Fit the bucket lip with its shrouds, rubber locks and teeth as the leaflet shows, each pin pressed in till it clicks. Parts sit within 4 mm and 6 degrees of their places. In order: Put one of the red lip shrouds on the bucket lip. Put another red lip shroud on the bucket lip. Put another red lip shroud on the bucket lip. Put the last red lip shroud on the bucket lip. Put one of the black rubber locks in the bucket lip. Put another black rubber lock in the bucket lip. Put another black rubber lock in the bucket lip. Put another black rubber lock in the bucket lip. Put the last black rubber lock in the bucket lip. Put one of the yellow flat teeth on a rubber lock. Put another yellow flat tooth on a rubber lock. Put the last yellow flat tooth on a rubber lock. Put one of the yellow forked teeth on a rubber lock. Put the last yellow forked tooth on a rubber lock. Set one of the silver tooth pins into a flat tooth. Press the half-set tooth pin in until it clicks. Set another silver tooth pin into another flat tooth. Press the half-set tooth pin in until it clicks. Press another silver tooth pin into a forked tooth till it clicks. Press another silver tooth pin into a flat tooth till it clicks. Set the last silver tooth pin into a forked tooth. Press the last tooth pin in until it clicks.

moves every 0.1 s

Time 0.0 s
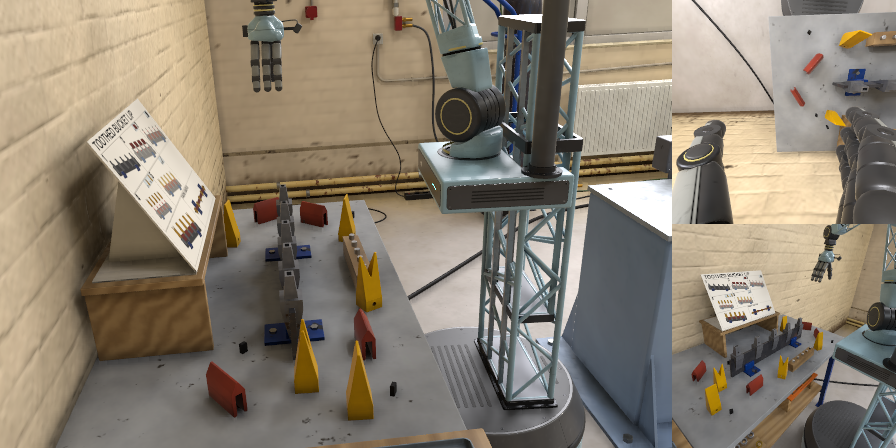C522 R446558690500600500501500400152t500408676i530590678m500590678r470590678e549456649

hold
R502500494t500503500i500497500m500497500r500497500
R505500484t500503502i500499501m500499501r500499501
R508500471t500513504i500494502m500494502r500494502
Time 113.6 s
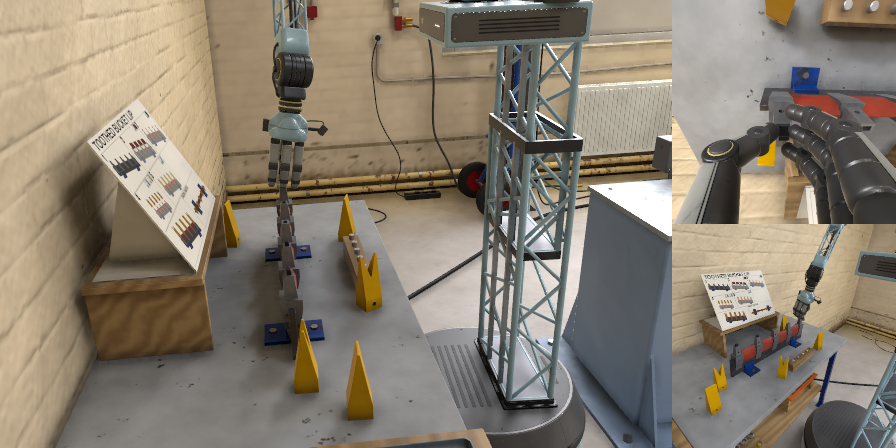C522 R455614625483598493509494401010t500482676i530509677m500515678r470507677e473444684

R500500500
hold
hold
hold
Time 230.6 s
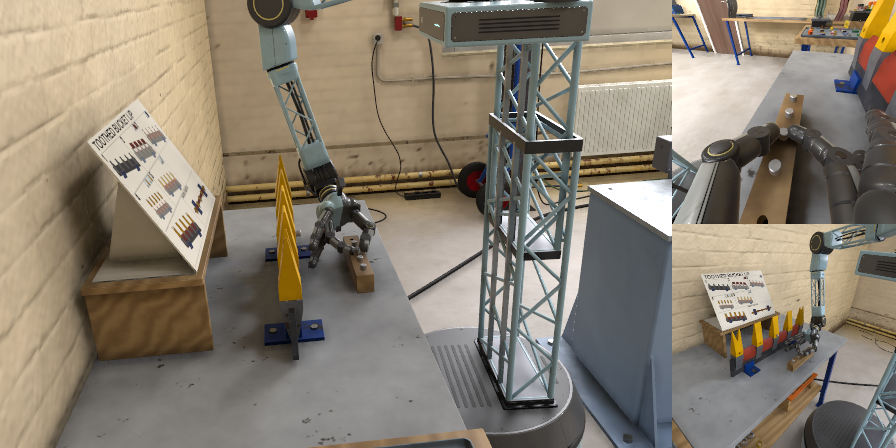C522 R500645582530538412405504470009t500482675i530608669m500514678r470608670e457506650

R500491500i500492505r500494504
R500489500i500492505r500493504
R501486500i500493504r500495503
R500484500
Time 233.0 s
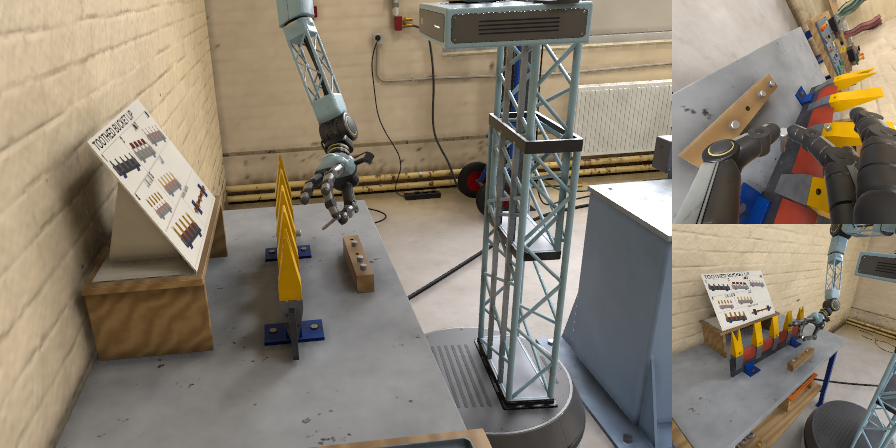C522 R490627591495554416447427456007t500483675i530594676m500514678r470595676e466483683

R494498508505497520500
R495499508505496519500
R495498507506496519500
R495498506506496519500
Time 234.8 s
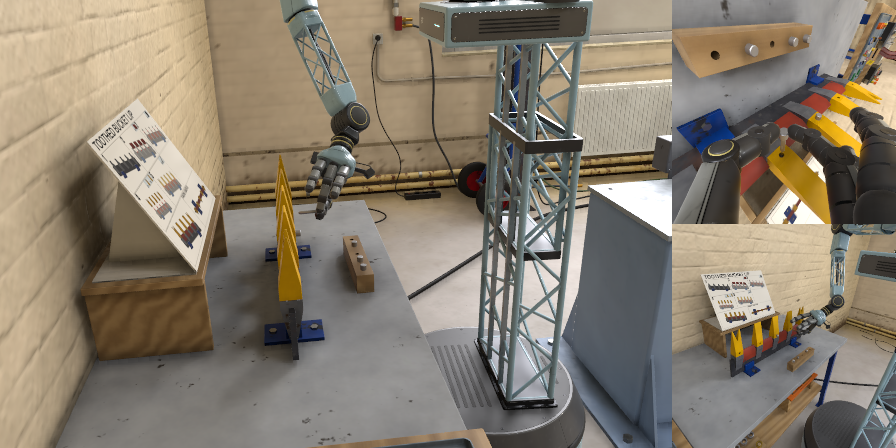C522 R480625596470561426509425434008t500483675i530595676m500514678r470594677e466479684

R496500499500503500500
R494500499500504500500
R495500499
R497500499
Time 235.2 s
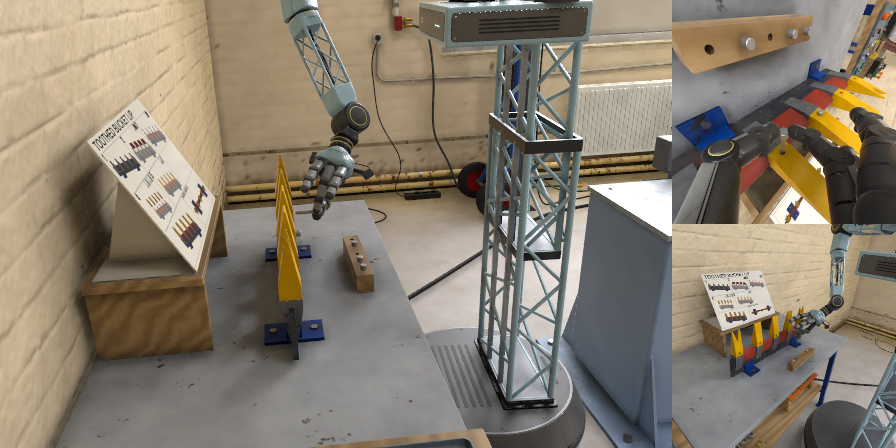C522 R478625596467561428506425434008t500483675i530594677m500514678r470594677e466480684

R497500500
R496500500
R495500500
R495500499
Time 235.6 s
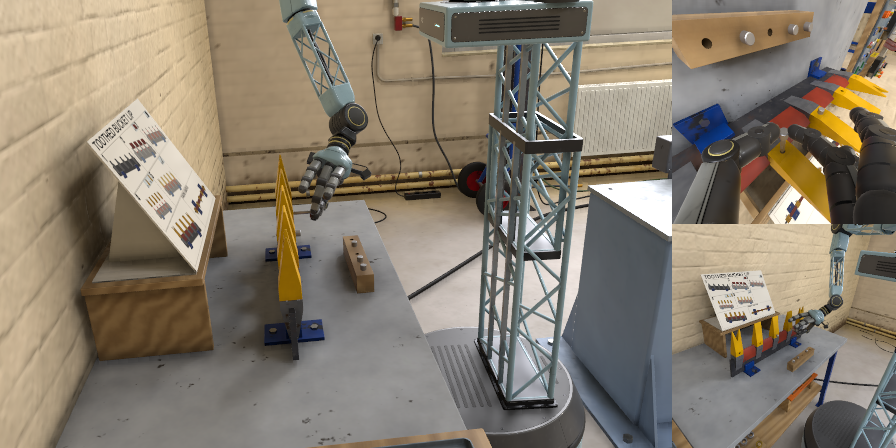C522 R477625596467561428506425434008t500483675i530594677m500514678r470594677e466479684

R494500499
R494500499
R494499500
R494499500
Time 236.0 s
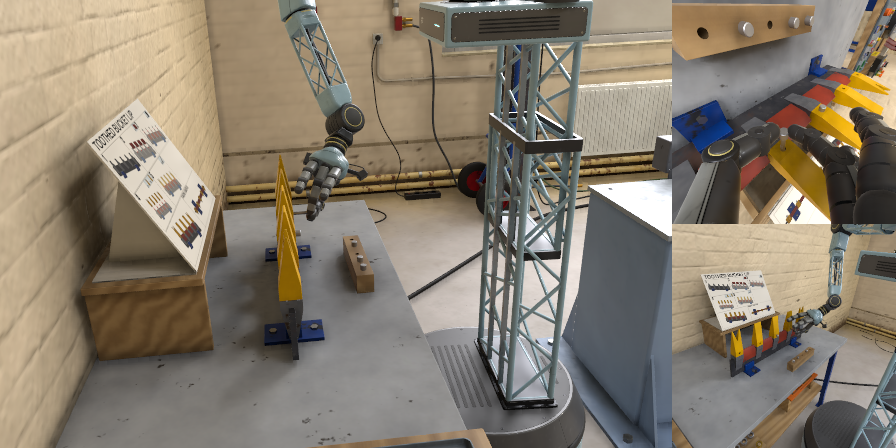C522 R474625595467561428506425434008t500483675i530594677m500514678r470594677e466479683

R494499500
R494500499
R493500499
R493500499t500509497m500485494r500501499
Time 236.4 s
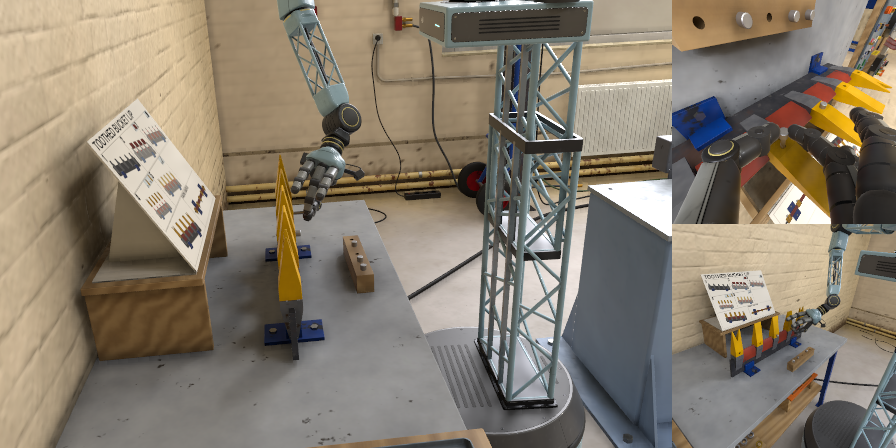C522 R472625595467561428506425434008t500483675i530594677m500514678r470594677e466478683

R493500500t500511495m500481491
R495500500t500513495m500478490
Rt500515493m500475488
Rt500517493m500473487
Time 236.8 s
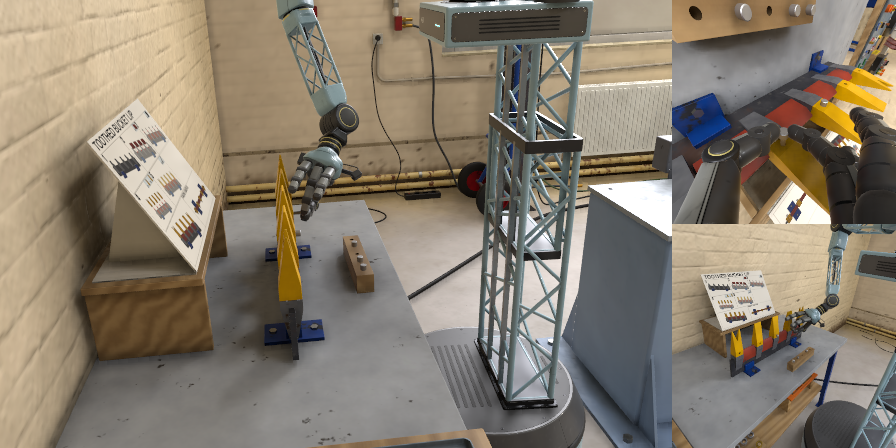C522 R471625595467561428506425434008t500483675i530594677m500514678r470595676e465477683

Rt500518492m500472486
Rt500515493m500476488
R499500500t500506498m500489496
R500500500t500499500m500500501
Rm500501500
R501501500t500499500
R505500500m500500499
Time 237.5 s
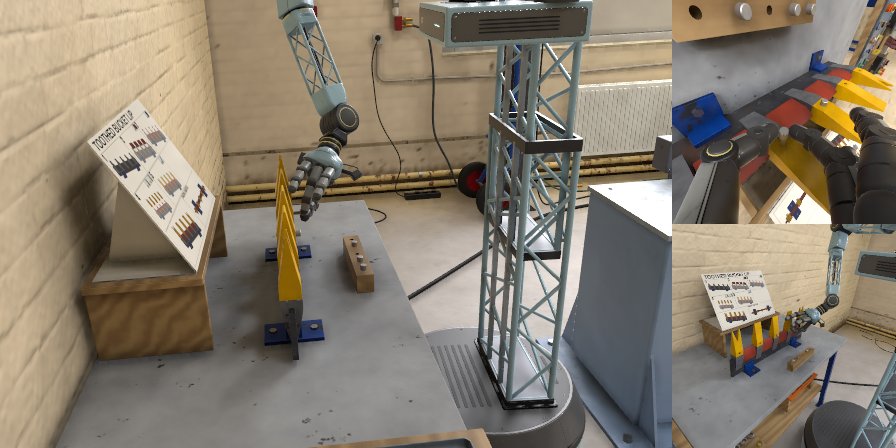C522 R471625595467561428506425434011t500481675i530594677m500516679r470595676e465478683

R509499499t500498500m500501500
R511496497t500495499m500504499
R510493494
R506490493t500497500i500511494m500504500r500511494
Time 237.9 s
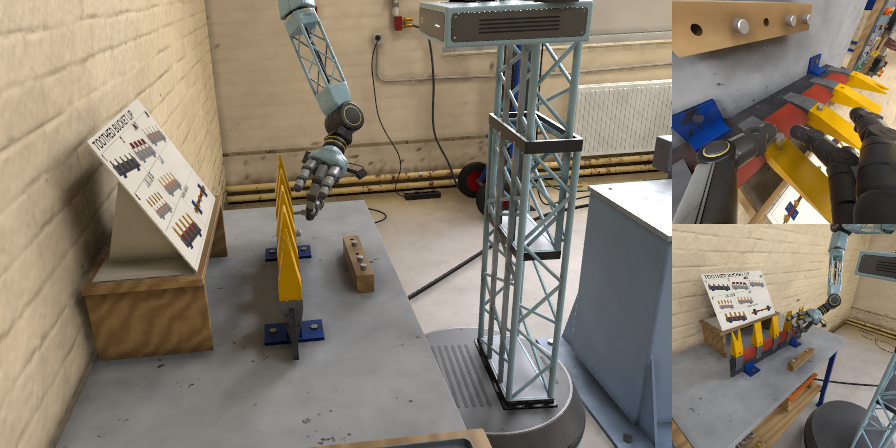C522 R475624594467561428506425434018t500478675i530594677m500519678r470595676e465478682

R502490492t500500501i500517491r500517491
R496494494t500500501i500517490r500517490
R493498497i500516489r500515490
R490500499i500513490r500513491
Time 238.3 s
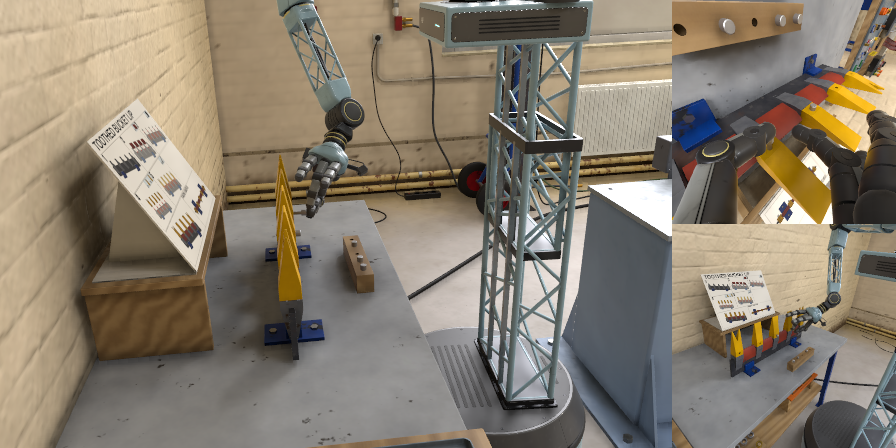C522 R474621592467561428506425434021t500477676i530613666m500521678r470613666e465475681

R488499499
R485500499i500505496r500505496
R483500499r500501499
R483500499
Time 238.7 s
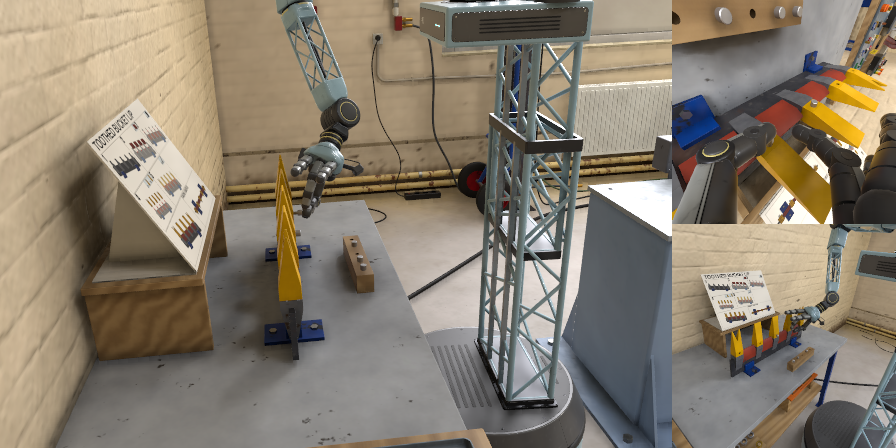C522 R471621592467561428505425434020t500477675i530623659m500521678r470623659e465474680

R484500499
R487500498t500499501
hold
hold
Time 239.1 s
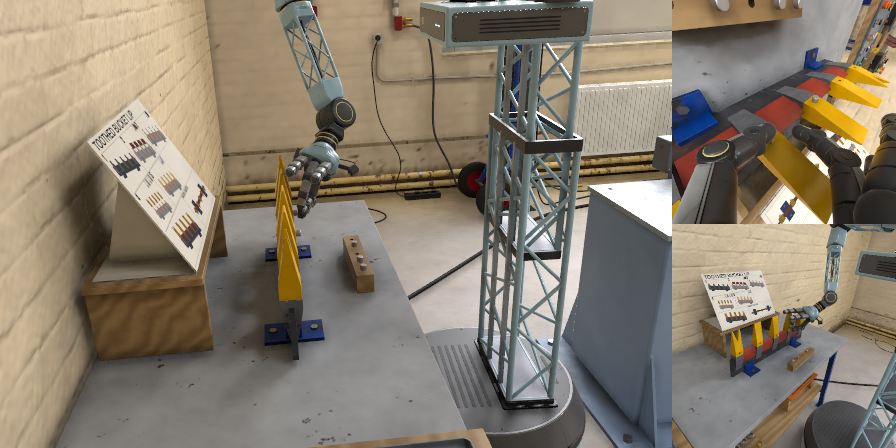C522 R469621591468561428505425434020t500477676i530623658m500521678r470623659e464473679

hold
R500500499
R508501500499500501500e503508507
R516502501497501496500
R522502502495502491500
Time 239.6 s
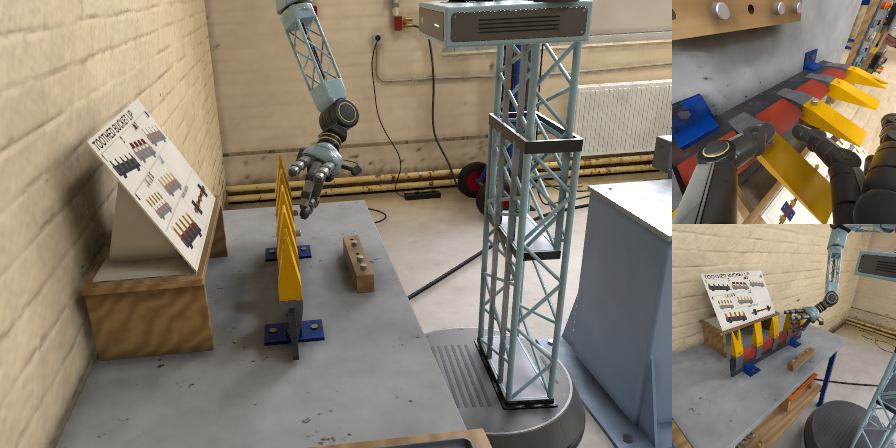C522 R472621591468561427503424435021t500476676i530623658m500521678r470623659e465475682

R523502502493503487500i500501499r500501499
R521504501492504484500
R520506501491504482500r500502498
R520507500491504481500i500501499
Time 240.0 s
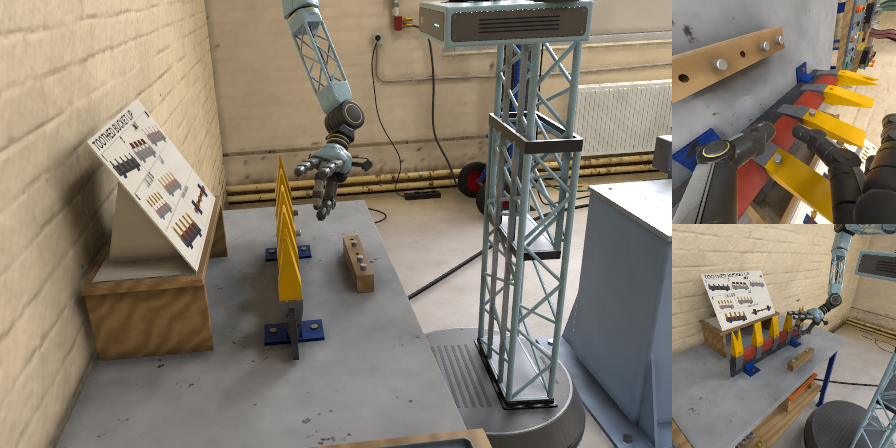C522 R481623592476559423483419443021t500476676i530624658m500521678r470624658e469479690

R520508500492504480500r500501499
R519508499493504480500
R518507500494503480500
R519506499494503480500
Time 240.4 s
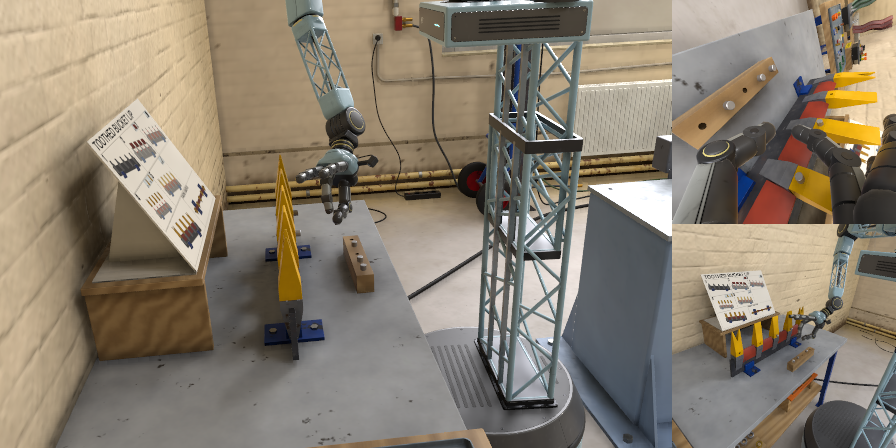C522 R489626592487556418458422453021t500476676i530624657m500521678r470625657e472484694

R519505498495503480500
R519504497495503480500
R517502497496503480500
R517501498496503480500
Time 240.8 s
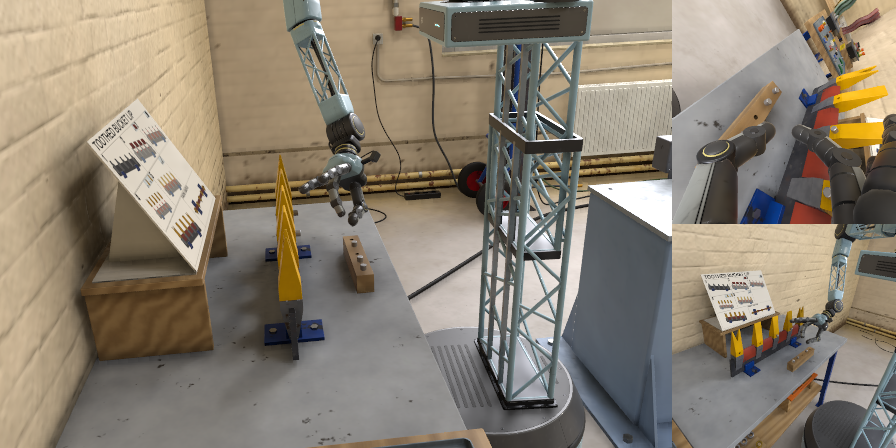C522 R497627591498553415436434460021t500476676i530624657m500521678r470625657e469486690

R514500497496502480500
R513501498497502479500
R509502498498502479500
R507504500498502479500
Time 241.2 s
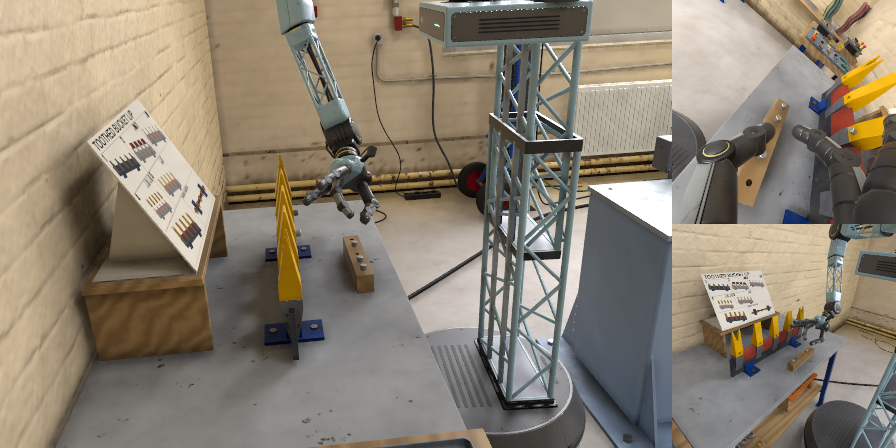C522 R502628590509548413418454465021t500476676i530624657m500521678r470625657e465487681

R502508501499502480500
R499511503499502479500
R495513503500501479500
R494515504500501480500
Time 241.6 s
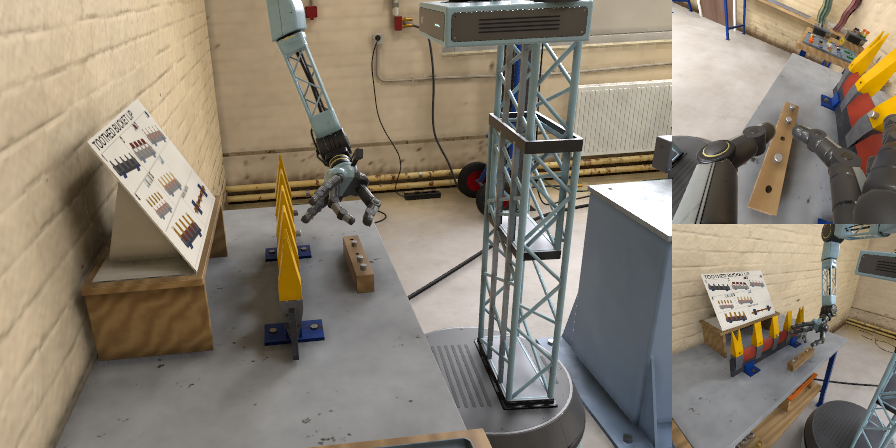C522 R502631591520543412408479468021t500476676i530624657m500521678r470625657e460491669

R493515504501501482500
R494514504501501484500
R494511504501500488500e497513486
R496507502500500492500
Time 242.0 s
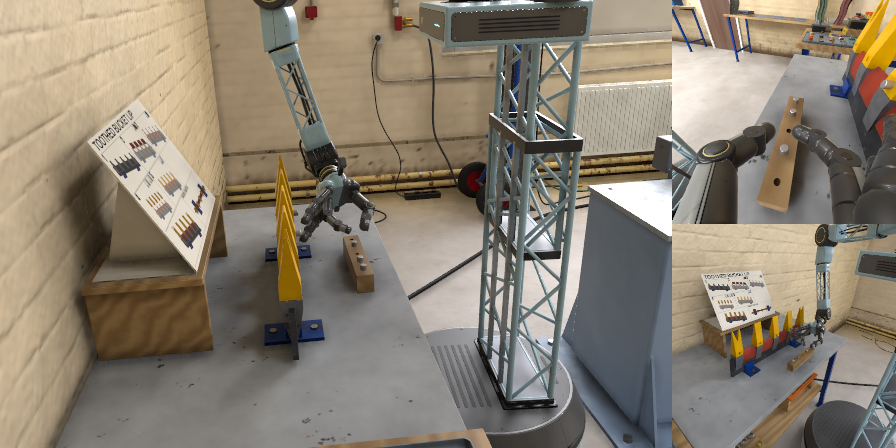C522 R499637593529539413405500469021t500476676i530624657m500521678r470625657e457496659

R498504501500500495500
hold
hold
hold
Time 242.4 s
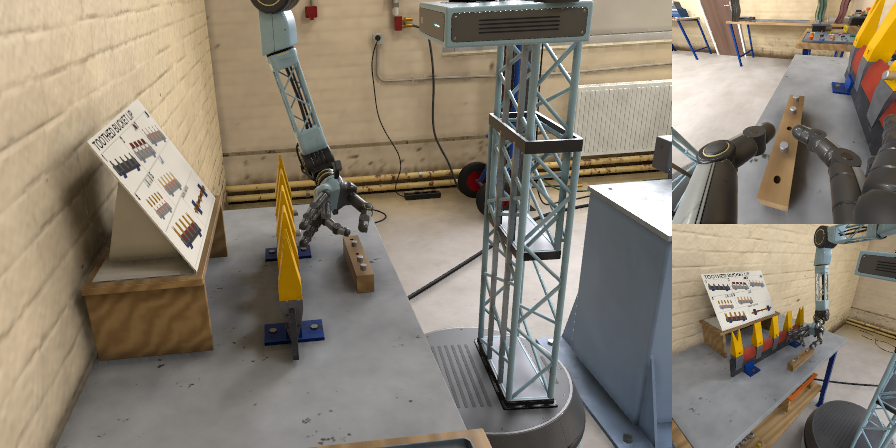C522 R499638593531538413405505469021t500476676i530624657m500521678r470625657e457498658

hold
R500505501
R500510501
R500515501
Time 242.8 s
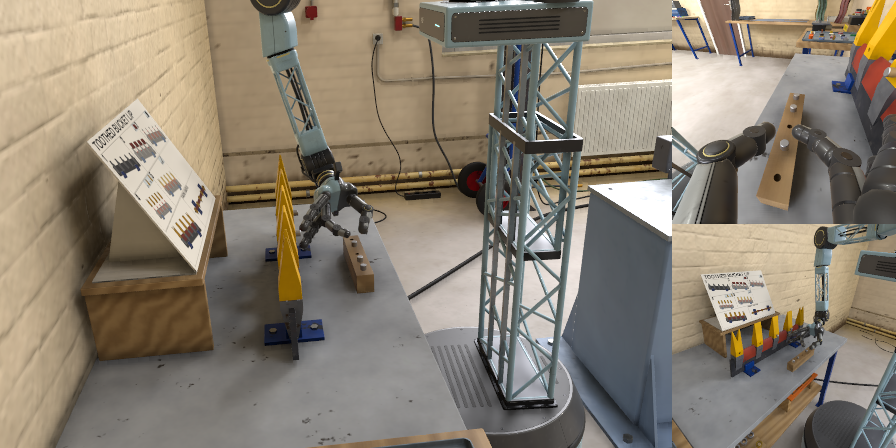C522 R499640593530538413405504469021t500476676i530624657m500521678r470625657e457500658

R500517500500501501500
R500516500
R500512500
hold
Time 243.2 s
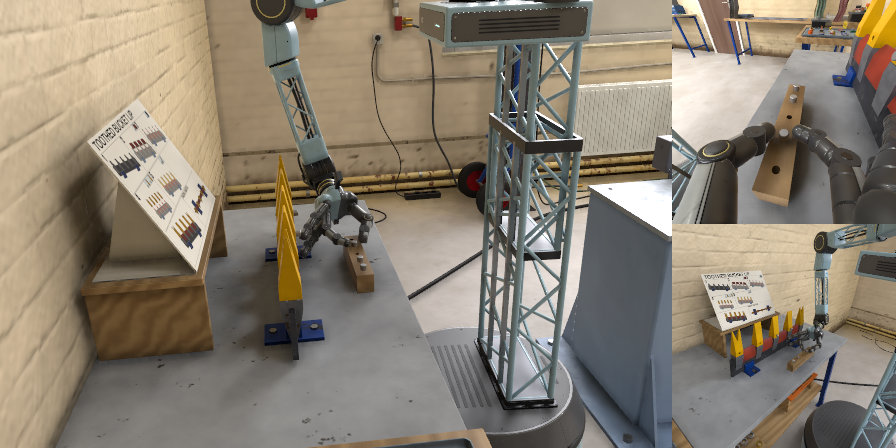C522 R499645594529538412405504470021t500476676i530624657m500521678r470625657e458506658

hold
hold
R500500500
hold
Rt500505500m500496500
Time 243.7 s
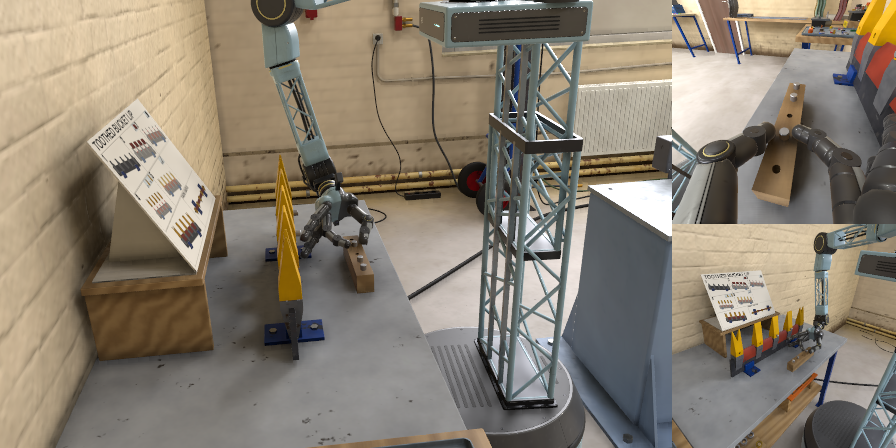C522 R499646593529538412405504470021t500476676i530624657m500521678r470625657e458506658

R500500500t500506500m500495500
Rt500506500m500495500
Rt500506500m500495500
Rt500506500m500498500
